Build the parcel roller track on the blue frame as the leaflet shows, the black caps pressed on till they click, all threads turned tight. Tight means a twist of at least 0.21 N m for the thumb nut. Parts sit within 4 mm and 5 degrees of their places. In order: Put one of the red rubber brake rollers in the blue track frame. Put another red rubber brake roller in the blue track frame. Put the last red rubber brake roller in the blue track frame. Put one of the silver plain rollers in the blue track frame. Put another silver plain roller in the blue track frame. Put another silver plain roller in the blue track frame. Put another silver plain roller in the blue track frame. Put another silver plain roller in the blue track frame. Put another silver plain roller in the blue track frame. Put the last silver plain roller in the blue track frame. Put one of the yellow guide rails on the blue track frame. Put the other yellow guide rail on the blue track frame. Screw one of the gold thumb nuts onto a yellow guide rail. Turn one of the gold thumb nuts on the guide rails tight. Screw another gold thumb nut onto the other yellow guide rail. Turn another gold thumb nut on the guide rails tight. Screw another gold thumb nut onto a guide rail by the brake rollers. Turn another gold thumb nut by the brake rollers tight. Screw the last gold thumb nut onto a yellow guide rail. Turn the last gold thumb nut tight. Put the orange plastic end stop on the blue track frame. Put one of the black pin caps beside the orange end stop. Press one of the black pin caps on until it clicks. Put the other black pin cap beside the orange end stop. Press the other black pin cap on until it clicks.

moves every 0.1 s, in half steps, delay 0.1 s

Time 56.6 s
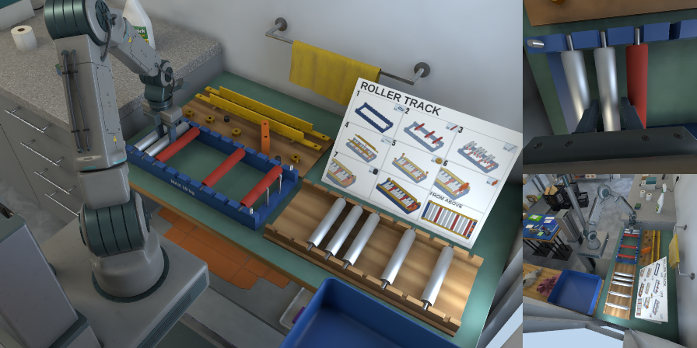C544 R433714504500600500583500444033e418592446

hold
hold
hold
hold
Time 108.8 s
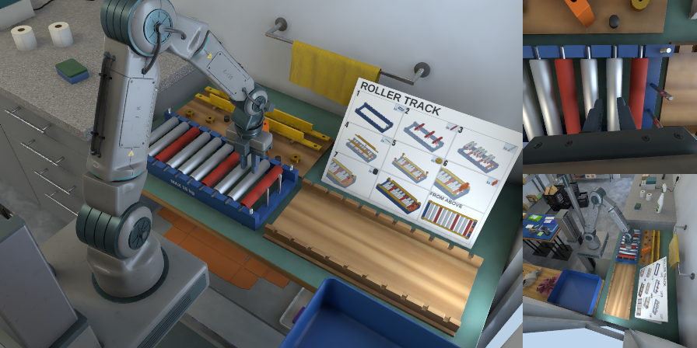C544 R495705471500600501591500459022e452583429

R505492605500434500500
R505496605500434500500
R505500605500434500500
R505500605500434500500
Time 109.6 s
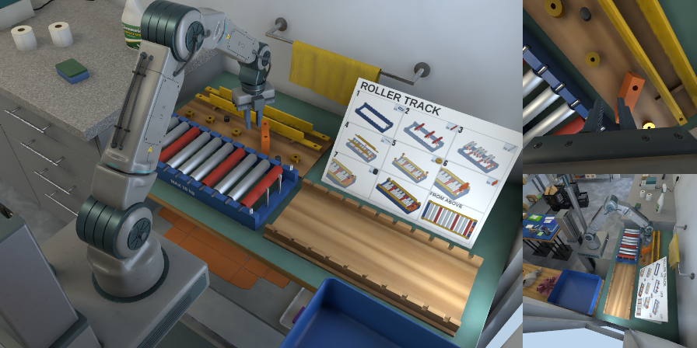C544 R496703513500600500589500545022e461598447

R505508595500442500500
R505510582500450500500
R504510558502466499500
R501510534502482499500
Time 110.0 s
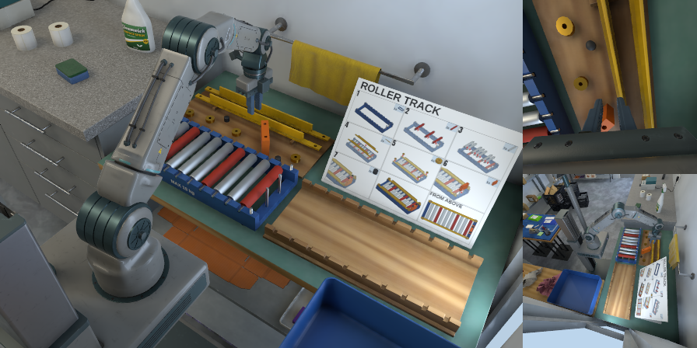C544 R497705534500600499560501580022e467614460

R499506516
R501502504
hold
hold
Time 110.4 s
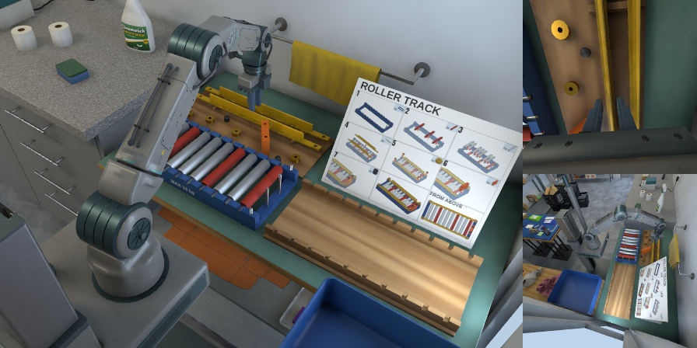C544 R497706537500600500556500583022e467616461

R500510500501500502500
R499522498
R499538498
R500546500
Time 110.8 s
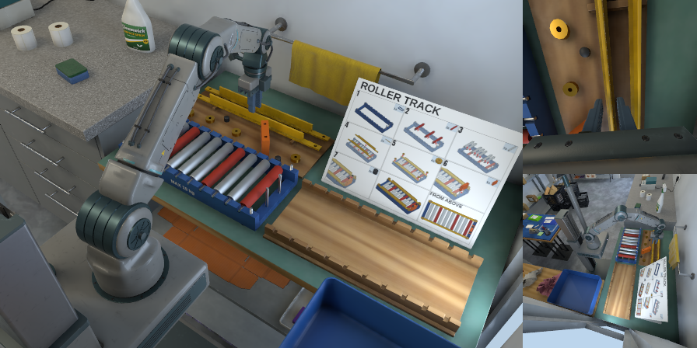C544 R497709537500600500556500583022e468617462

R500540500
R500526500
R500512500
hold
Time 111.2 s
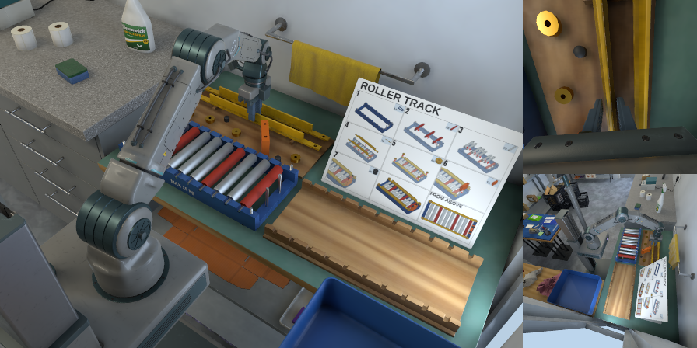C544 R497717537500600500556500583022e469620463

hold
R500498500500500500478
hold
hold
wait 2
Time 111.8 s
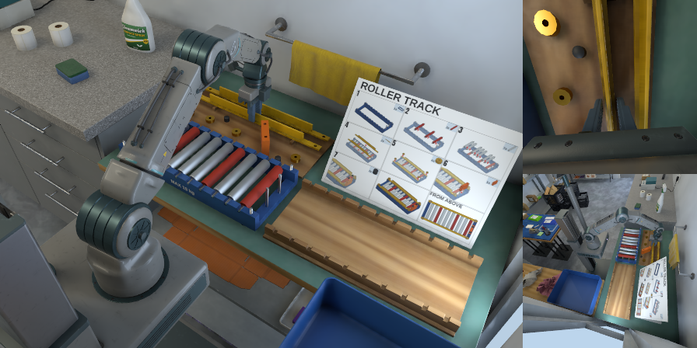C544 R497717537500600500556500583021e469620464

hold
hold
hold
R500488500
R500472497
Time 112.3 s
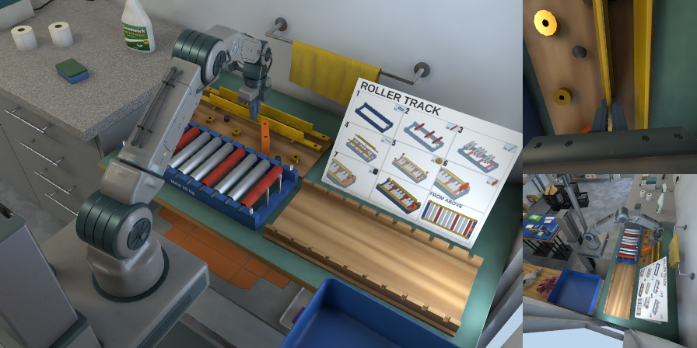C544 R497716537499600500556500583005e468620463

R498446494
R493428488e481458479
R479416470
R466420450
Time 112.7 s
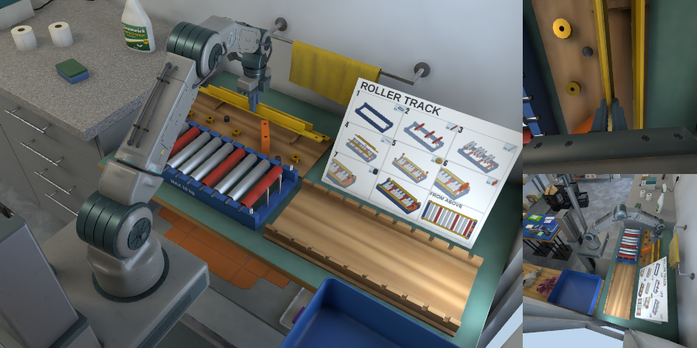C544 R495703534500600500556500583005e465611459

R453442430
R446468418
R441486411
R440494410
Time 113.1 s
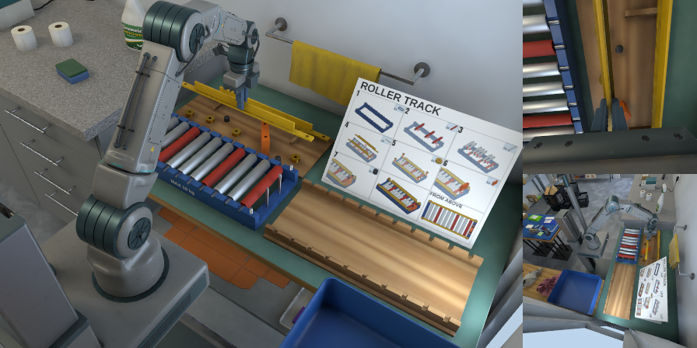C544 R485695518500600501556500583005e458595445

R439498408
R439498408
R440498410
R442498409
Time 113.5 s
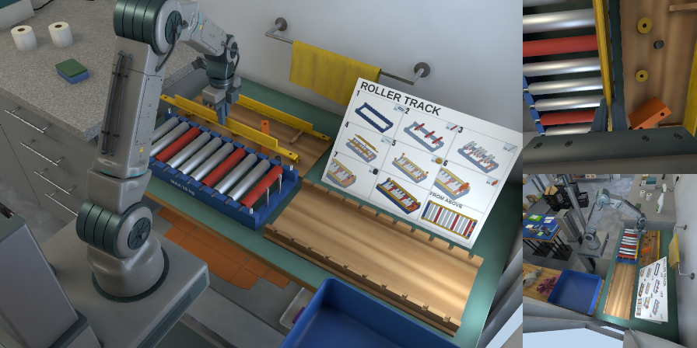C544 R474695501500600501556500583005e453586435

R442500409
R440500410
R440504410
R441510411
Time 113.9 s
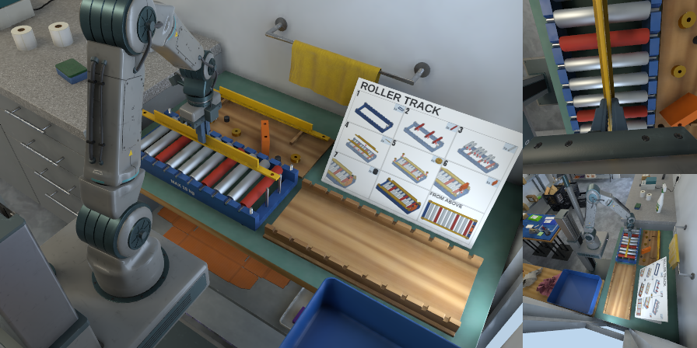C544 R460696479500600501556500583005e443577417

R446516418
R456522430
R470524455
R486522478
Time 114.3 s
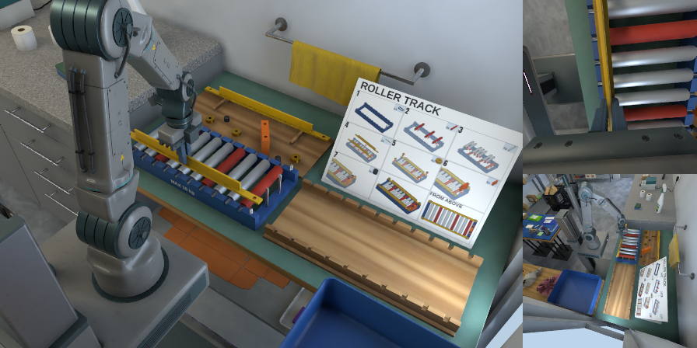C544 R451700465500600501556500583005e439575409

R495512494
R499504498
hold
hold
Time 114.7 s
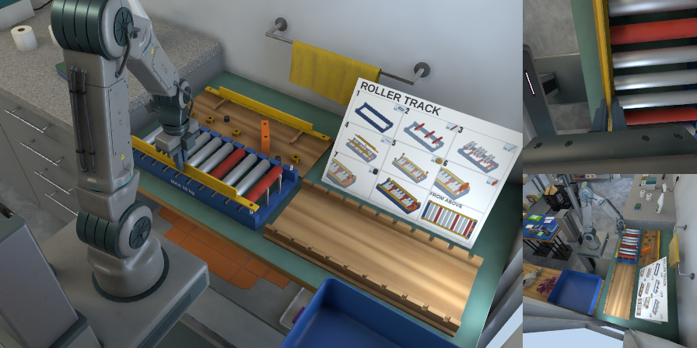C544 R451702464499600500556500583005e439575410

R501506502
R502514499
R502520499
R500518500
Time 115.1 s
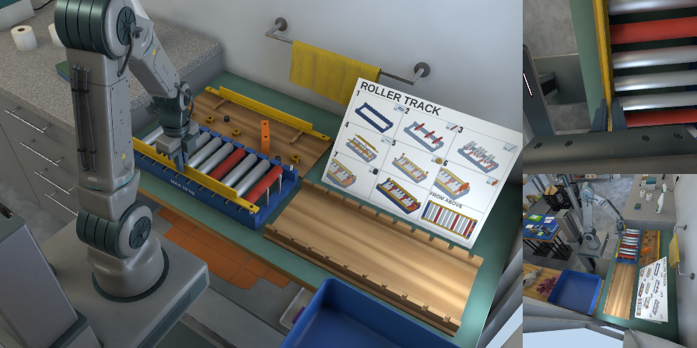C544 R451704464499600500556500583005e440575411

R500518500
R499516498
R499510498
R500502500
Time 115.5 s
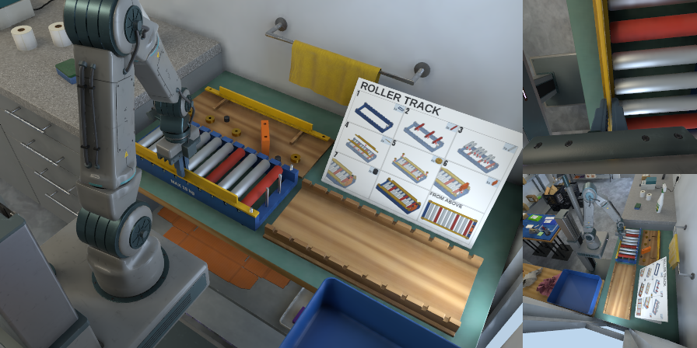C544 R451708464499600500556500583006e441577416

hold
hold
R500502500500500500510
hold
hold
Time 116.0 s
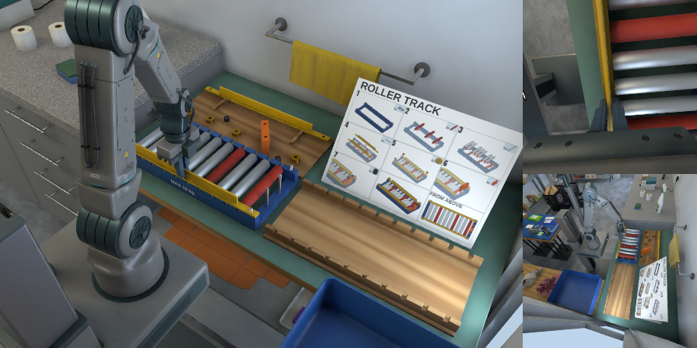C544 R451708464499600500556500583015e441577416

hold
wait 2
R500486500
R501468502
R505442506
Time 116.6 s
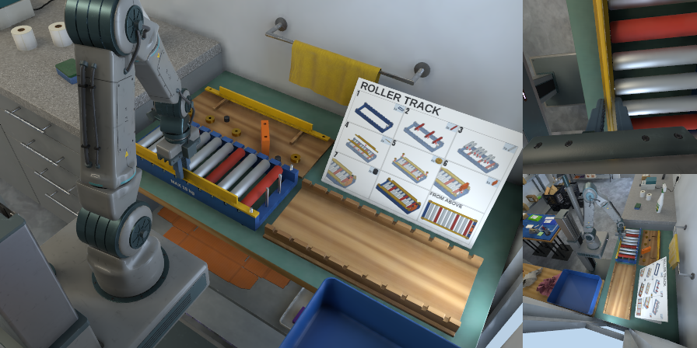C544 R451707464499600500556500583015e440576413

R510426513500500500506
R521432530502500499500
R531452547
R547478570
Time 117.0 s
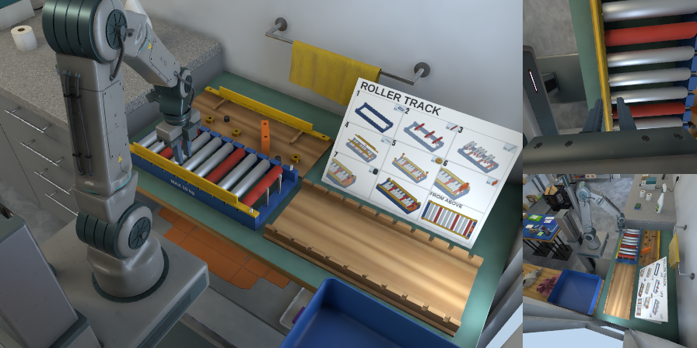C544 R453693468500600501556499583021e438574407

R556494585
R562500593502500499500
R564500595
R564500595
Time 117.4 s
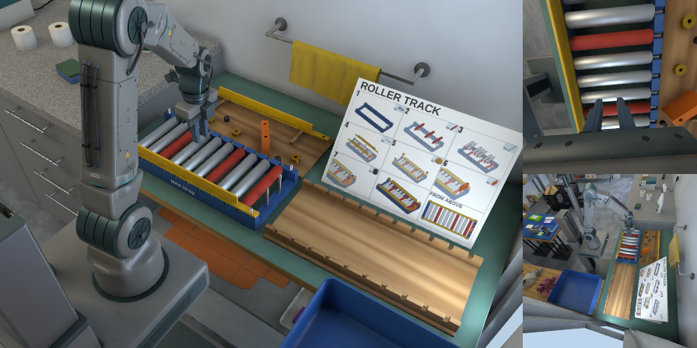C544 R465691486500600501556499583021e446579421

R565502596502500499500
R565500596e532542571
R564500595503500498500
R562500596
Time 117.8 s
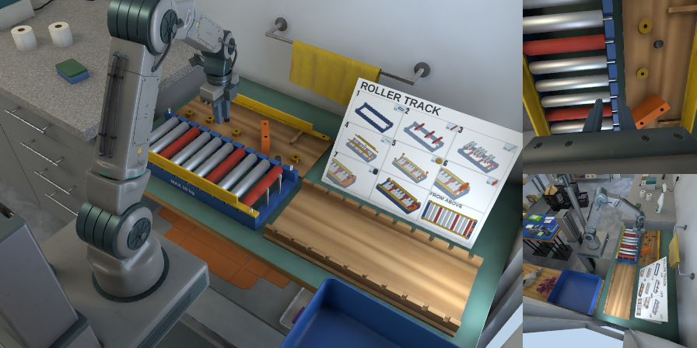C544 R478691507501600501556498583021e454588437

R562502596
R564506595502500499500
R562510596503500498500
R564518595
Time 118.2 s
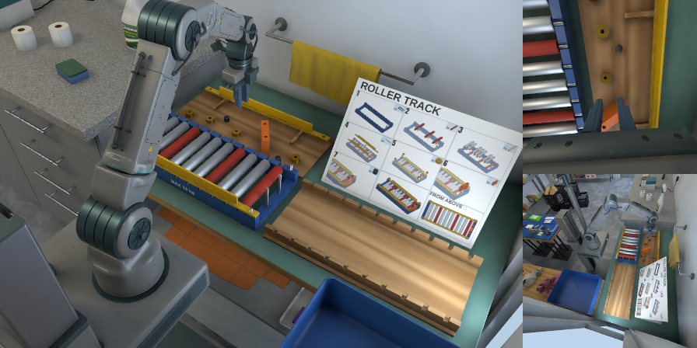C544 R489692524501600502556498583021e460598448

R560530590
R552548576
R538558559503500498500
R521552534
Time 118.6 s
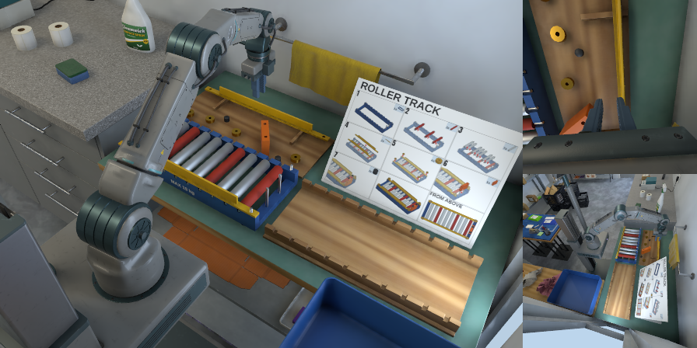C544 R501698543502600503555497583021e467618463

R508536514
R501516504
R501506502
hold
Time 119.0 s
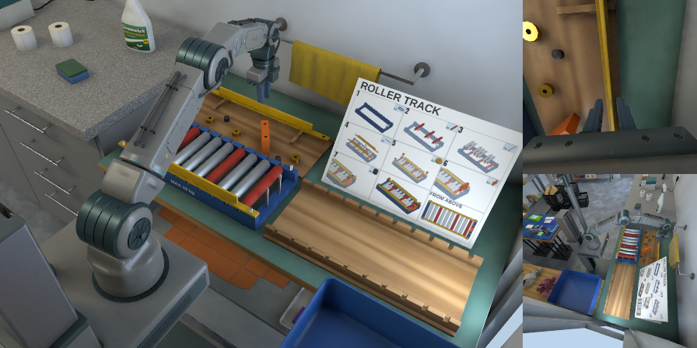C544 R504706548503600504555495583021e469626467

hold
R500508500501500502500
R498520501
R501538502
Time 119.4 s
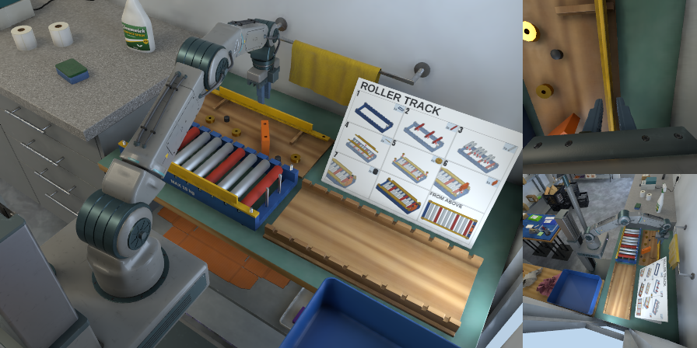C544 R504707548502600504555495583021e470627467

R501546502
R501540502
R501526502
R500512500
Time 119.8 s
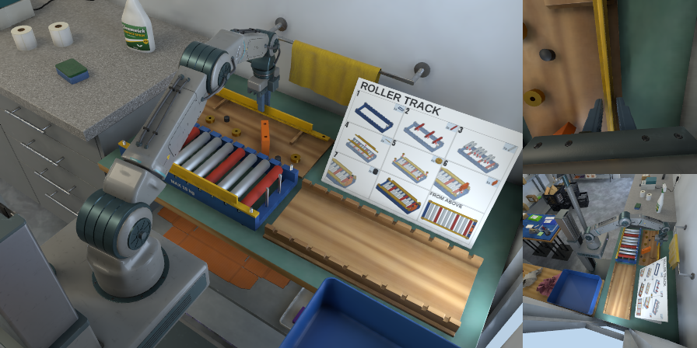C544 R504716548502600504555495583021e470630469

R500504500
hold
R500500500500500500478
hold
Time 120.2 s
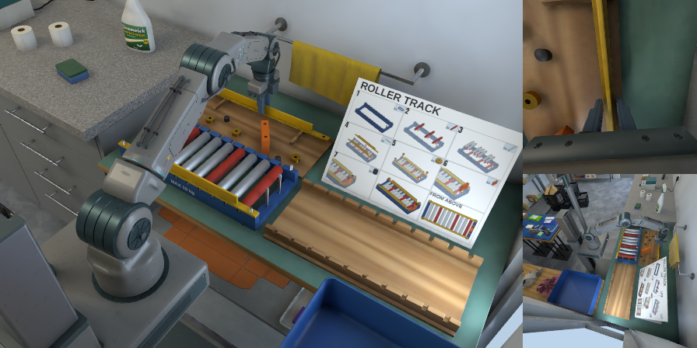C544 R504717548502600504555495583021e471631469

hold
hold
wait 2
R500486500
R498470497
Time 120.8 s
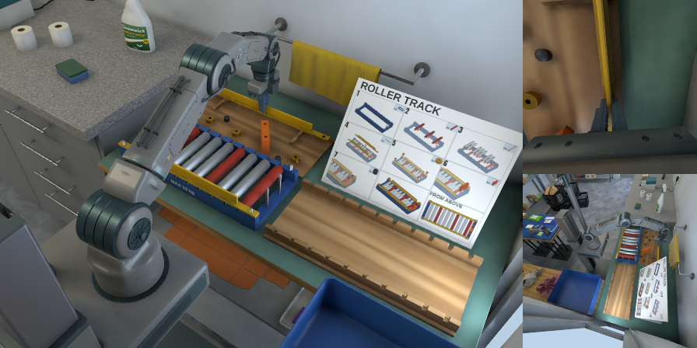C544 R504716548502600504555495583005e470630468

R492444486
R481428469498500501500
R465428446
R451444424497500502500
